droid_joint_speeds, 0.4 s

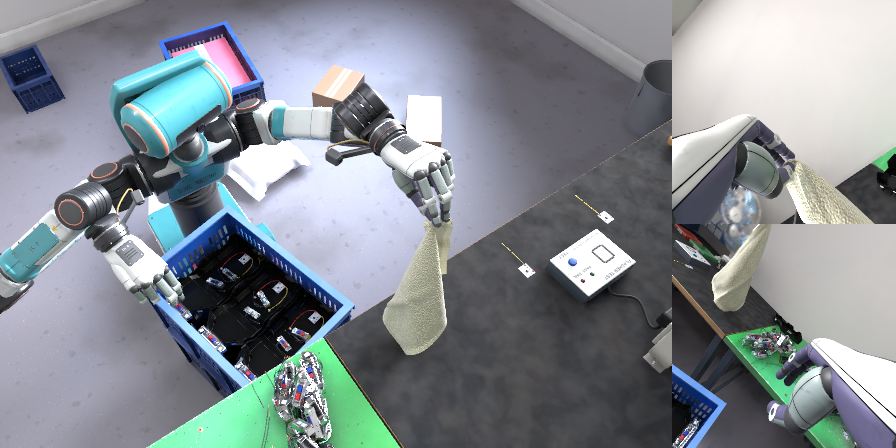R joints 133 60 -56 118 83 -90 43, 579 -200 918, 25 6 -97, 93 25 26, 30, tips 15 25 122, 23 70 123, 7 70 123, -9 31 79, -18 32 71. L joints 141 25 -56 57 42 -63 28, 842 200 1140, 74 1 -67, -67 -1 -74, 0, tips 17 -44 119, 24 -59 122, 6 -57 122, -8 -28 64, -17 -31 56. Torso joints 22. Camera 1191 -187 1819, -51 30 -81, 55 83 -4

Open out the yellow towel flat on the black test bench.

[0.00, 0.00, 0.00, 0.00, 0.00, 0.00, 0.00, 0.68, 0.000, 0.000, 0.000, 0.000, 0.000, 0.000, 0.000, 0.000, 0.000, 0.000, 0.000, 0.000, 0.000, 0.000, 0.000, 0.13, -0.18, 0.04, -0.25, -0.05, 0.14, -0.08, 1.00, 0.000, 0.000, 0.000, 0.000, 0.000, 0.000, 0.000, 0.000, 0.000, 0.000, 0.000, 0.000, 0.000, 0.000, 0.000, 0.000]
